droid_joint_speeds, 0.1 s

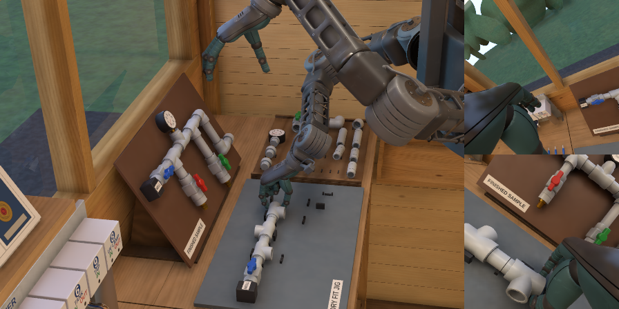R joints 57 44 -91 118 20 -86 99, 458 -136 35, 0 0 -100, 96 -30 0, 17, tips 15 24 124, 15 68 125, 7 45 62, -10 43 56. L joints 111 34 -69 88 -104 101 -130, 567 143 554, 0 0 -100, -100 0 0, 96, tips 15 12 123, 21 -106 124, 4 -106 125, -13 -107 122. Torso joints 629. Base. Camera 686 1536 1107, -6 -88 -47, -99 10 -5

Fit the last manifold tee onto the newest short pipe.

[-0.01, -0.05, 0.01, -0.03, 0.00, -0.03, 0.00, 0.98, 0.000, 0.000, 0.000, 0.000, 0.000, 0.000, 0.000, 0.000, 0.000, 0.000, 0.000, 0.000, 0.00, 0.00, 0.00, 0.00, 0.00, 0.00, 0.00, 0.00, 0.000, 0.000, 0.000, 0.000, 0.000, 0.000, 0.000, 0.000, 0.000, 0.000, 0.000, 0.000, 0.000, 0.000, 0.000, 0.00]
